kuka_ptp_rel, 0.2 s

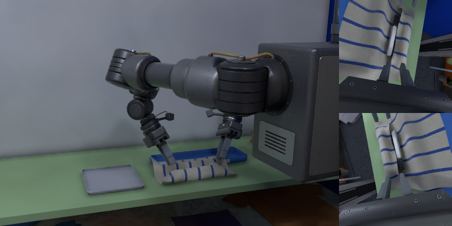R joints 90 9 -108 75 -51 30 84, 527 16 59, -28 46 -84, 93 -11 -36, 25. L joints 92 24 -115 67 -68 44 43, 546 202 57, -38 -38 -84, -92 11 37, 25. Torso joints 704. Base. Camera -604 712 524, 89 -39 -23, -40 -92 1

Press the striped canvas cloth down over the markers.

R: PTP_REL {A1 1.54, A2 0.19, A3 -0.25, A4 0.52, A5 0.46, A6 -3.87, A7 -1.25}
R: GRIP(32.0)
L: PTP_REL {A1 0.70, A2 1.07, A3 1.93, A4 1.16, A5 2.45, A6 -4.21, A7 0.16}
L: GRIP(31.9)
